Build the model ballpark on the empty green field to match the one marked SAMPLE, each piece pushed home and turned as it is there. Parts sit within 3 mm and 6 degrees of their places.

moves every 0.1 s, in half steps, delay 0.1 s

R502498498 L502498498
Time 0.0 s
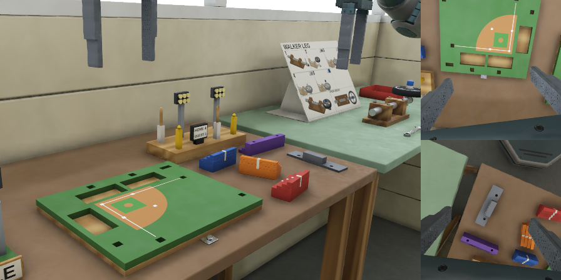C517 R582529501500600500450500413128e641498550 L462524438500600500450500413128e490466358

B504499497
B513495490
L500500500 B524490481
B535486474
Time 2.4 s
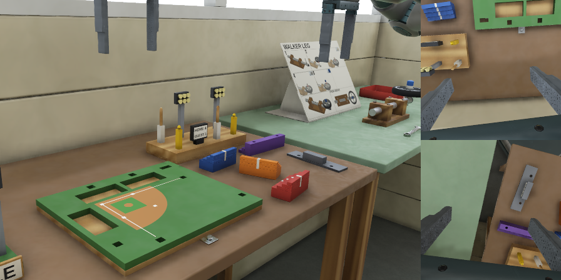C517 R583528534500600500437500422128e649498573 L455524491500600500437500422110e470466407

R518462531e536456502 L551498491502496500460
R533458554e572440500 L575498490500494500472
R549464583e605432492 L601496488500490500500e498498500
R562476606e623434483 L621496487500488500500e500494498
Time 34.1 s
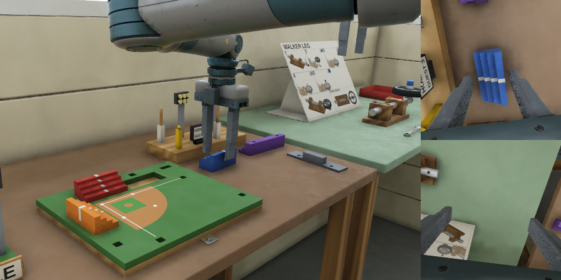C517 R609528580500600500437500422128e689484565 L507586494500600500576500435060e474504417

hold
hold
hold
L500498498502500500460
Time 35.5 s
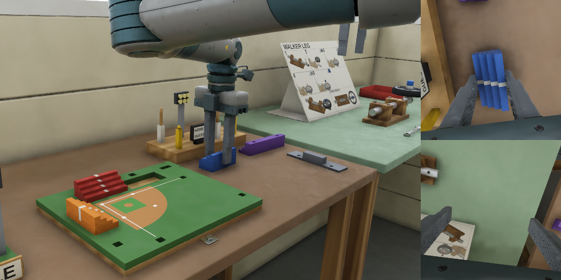C517 R609528580500600500437500422128e689484565 L507588494500600500576500435043e474505417

L500472496502498500500
L494448492502484500500
L487434483500466500500
L476430472500444498500
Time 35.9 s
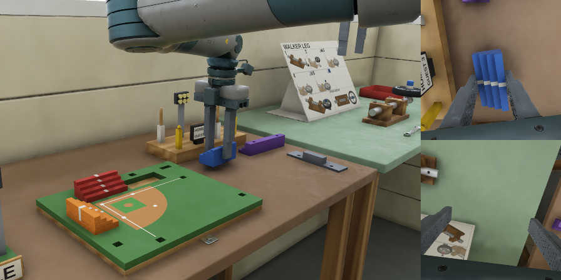C517 R609528581500600500437500422128e689484565 L506582493500600501580501441043e473502415

L468436464500426498500
L460450458500414500500
L460460458500410500500
L459470455498408500500
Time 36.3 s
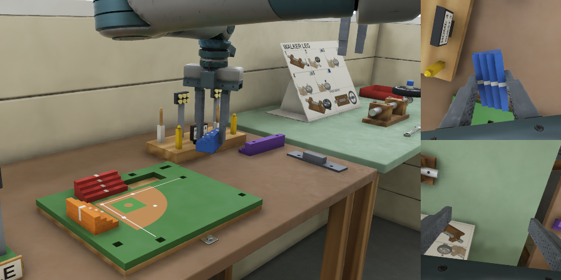C517 R609528580500600500437500422128e689484565 L501573487500600501598500482043e469498408

L458474457500408500500
L458480457500408500500
L458486457500408500500e487496451
L459490455500408500500e489496453
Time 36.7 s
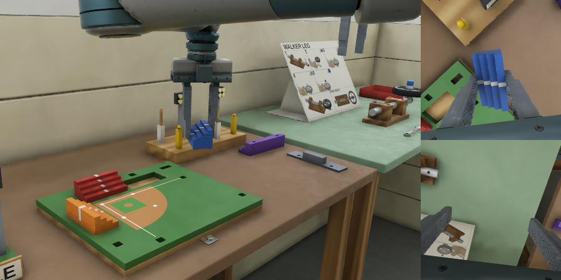C517 R609528580500600500437500422128e689484565 L494570480500600501594500535043e467497399

L459494455500408500500e491500455
L459496455500408500500e491500453
L458498457500408500500
L460498458500408500500
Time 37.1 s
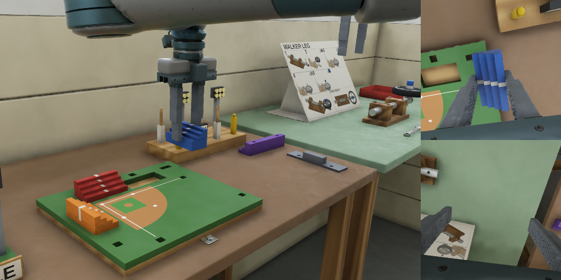C517 R609528580500600500437500422128e689484565 L487569473500600501563500578043e465497391

L458498457498408500500
L461498456500408500500
L459498455500408500500
L459500455500408500500
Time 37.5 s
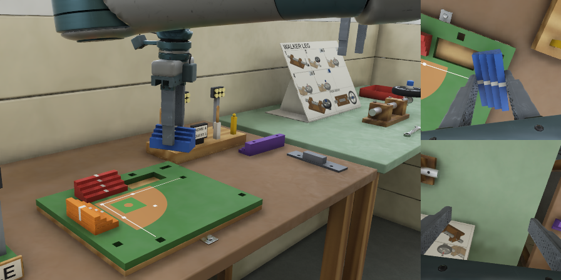C517 R609528580500600500437500422128e689484565 L480569467500600500514500599043e464498383

L459500455500408500500
L458502457500408500500e499502458
L460506458500408500500e500504460
L460512458500410500500e500504460
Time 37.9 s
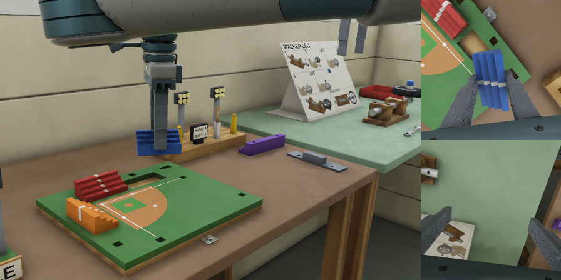C517 R609528580500600500437500422128e689484565 L473570460500600500462500593043e464499375

L462518460500416500500
L474532470500440500500
L485542481500466500500
L494544492500486500500
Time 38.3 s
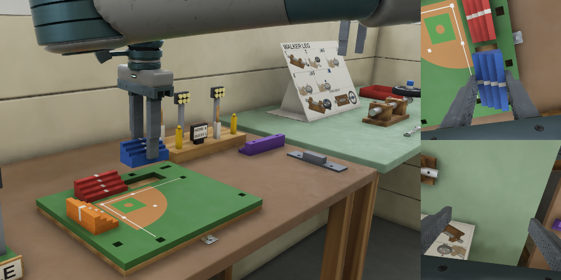C517 R609528580500600500437500422128e689484565 L468574455500600500430500571043e464501370

L498536496
L500524498
L502514498
L502508498
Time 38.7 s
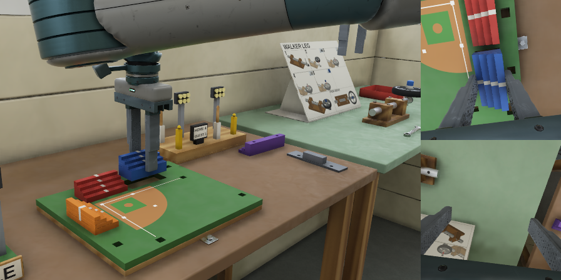C517 R609528580500600500437500422128e689484565 L467580455500600500428500570043e465504370

hold
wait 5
L500500498
L500504498
L500510498
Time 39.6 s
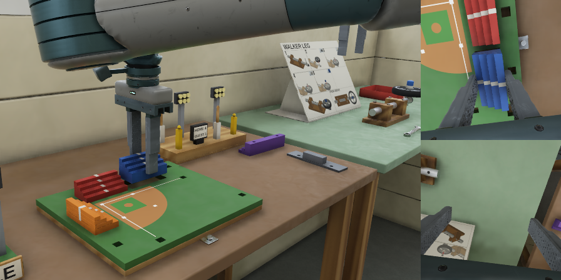C517 R609528580500600500437500422128e689484565 L468580455500600500428500570043e465504370

L500512498
L500514498
L500512498
L502512498
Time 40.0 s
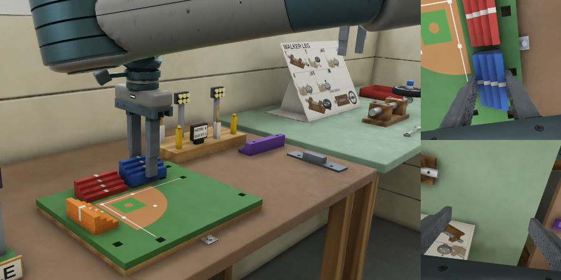C517 R609528580500600500437500422128e689484565 L467583455500600500428500570043e465505370

L502512498
L500514498
L500514498
L500514498
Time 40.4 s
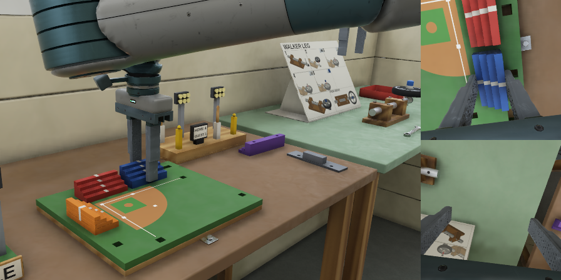C517 R609528580500600500437500422128e689484565 L468585455500600500428500570043e465507370

L500512498
L500512498
L500498498
hold
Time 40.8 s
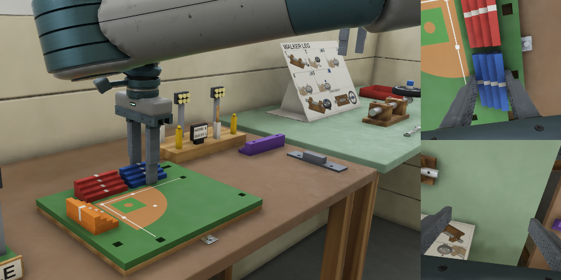C517 R609528580500600500437500422128e689484565 L468586455500600500428500570043e465507370

hold
hold
hold
hold
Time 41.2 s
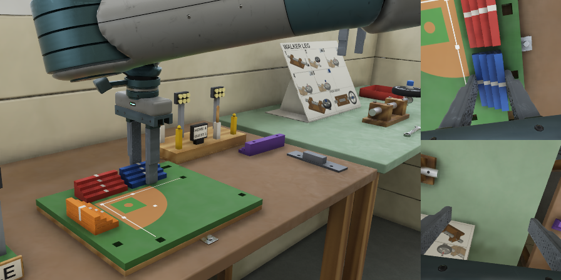C517 R609528580500600500437500422128e689484565 L468586455500600500428500570043e465507370

L500500498500500500510
L500500498500498500509
L500498498
L502486498500500500500
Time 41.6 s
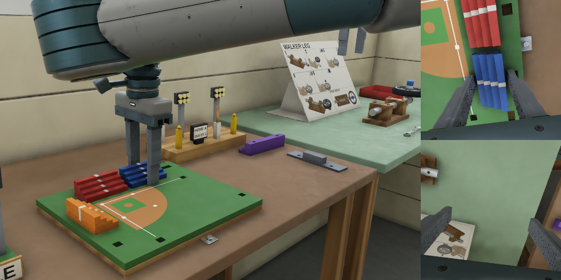C517 R609528580500600500437500422128e689484565 L467586455500600500428500569052e465507370

L502472498
L500446498
L500422498
L501396512
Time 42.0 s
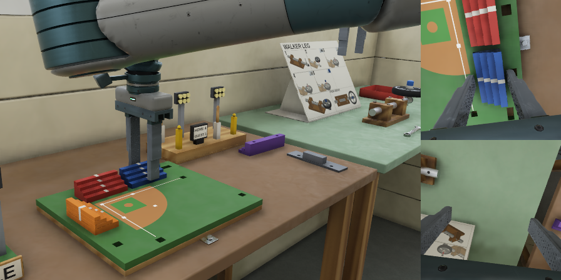C517 R609528580500600500437500422128e689484565 L467581455500600500428500570052e465504370

L502382532
L504384564
L505398590500500500478
L507422615e505458621
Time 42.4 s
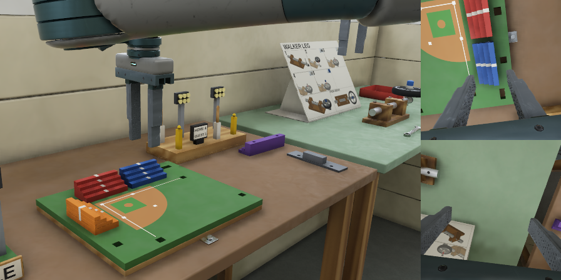C517 R609528580500600500437500422128e689484565 L468562461500600500428500570052e464496378

L506444627
L508464635
L508480639
L507492643
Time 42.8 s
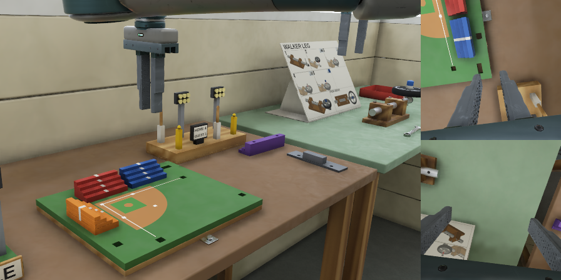C517 R609528581500600500437500422128e689484565 L469553483501600500428501570030e467491401

L508500641
L506508629
L505514613
L503522578
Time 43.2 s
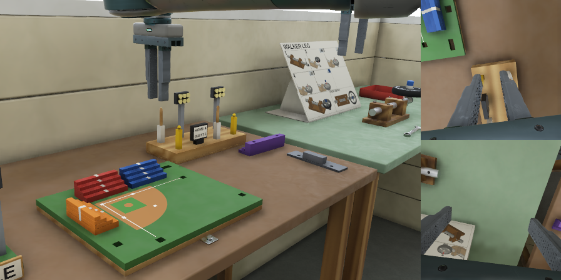C517 R609528581500600500437500422128e689484565 L470553506501600499428501570030e475490423

L501524546
L499520518
hold
hold
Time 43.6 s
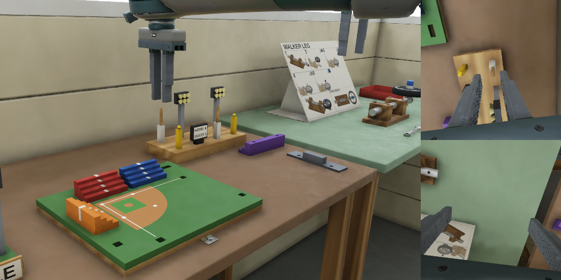C517 R609528580500600500437500422128e689484565 L470557514500600500428501570030e479492429

L500500498
hold
hold
L500506498500502500500
